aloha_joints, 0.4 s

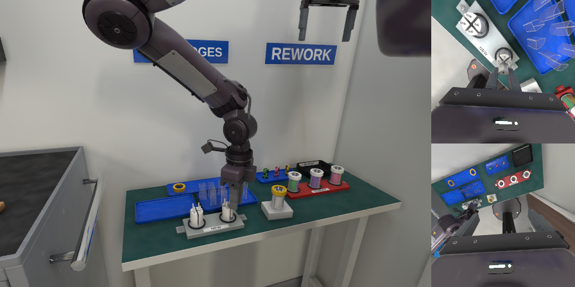R joints 153 -5 -137 100 -25 54 -160, 443 30 496, 0 0 -100, 0 -100 0, 110. L joints 46 60 -92 104 -52 -30 2, 325 264 71, 1 1 -100, 85 -52 0, 20. Torso joints 924. Base. Camera -216 367 439, 94 -8 -34, -8 -100 2
[0.803, 1.045, -1.610, 1.808, -0.915, -0.520, 0.041, 0.19, 2.675, -0.089, -2.387, 1.740, -0.445, 0.947, -2.787, 1.00, 0.924, 0.000, 0.000, 0.000]

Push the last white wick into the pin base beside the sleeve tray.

[0.789, 1.027, -1.617, 1.777, -0.888, -0.521, 0.022, 0.16, 2.675, -0.090, -2.387, 1.740, -0.445, 0.947, -2.787, 1.00, 0.924, 0.000, 0.000, 0.000]
